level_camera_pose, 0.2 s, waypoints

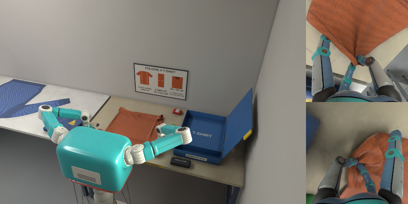R 57 1443 1393, 0 100 1, -92 0 39, 0, tips 0 -7 119, 89 0 114, 0 7 120, -90 0 114. L -548 1430 1537, 0 100 0, 79 0 -62, 0, tips 0 7 125, 78 0 121, 0 -6 126, -76 0 122. Base. Camera 1456, 0 58 82, 100 1 0
R514861598500600501408500539000t500500500i500500500m500500500r500500500 L363857634500600500579500438000t500500500i500500500m500500500r500500500 B500500500

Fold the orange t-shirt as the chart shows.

R515861598501600501408500539000t500502500i495500503m500494498r504500503 L361857635500600500580500441000t500468473i497500501m500543457
